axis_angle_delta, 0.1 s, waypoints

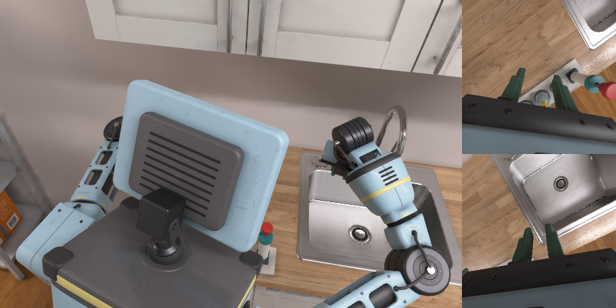R 548 -246 309, 34 0 -94, 1 -100 1, 22. L 432 8 198, 28 -17 -94, -51 -86 0, 46. Base. Camera -195 -261 1040, 64 31 -70, 45 -89 2

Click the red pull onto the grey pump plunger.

right position: 0.0 0.0 0.0
left position: 1.0 2.0 -1.8; rotation: 0.13 0.09 0.99 2.0
base: 0.0 0.0 0.0
